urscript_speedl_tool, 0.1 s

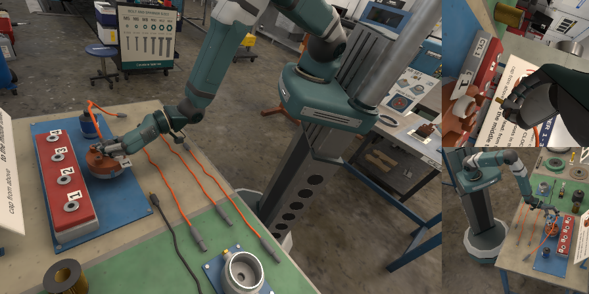R -210 426 449, -90 43 13, -18 -8 -98, 13, tips 16 35 123, 21 62 125, 4 64 125. Base. Camera 1403, 13 63 76, 98 -21 0

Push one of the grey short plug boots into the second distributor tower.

speedl(in_tool([0.004, 0.004, 0.066, 0.01, -0.36, -0.22]), a=5)
rq_move(254)
set_thumb([0.000, 0.000, 0.000])
set_index([0.000, 0.000, 0.000])
set_middle([0.000, 0.000, 0.000])
set_base([0.000, 0.000, 0.00])
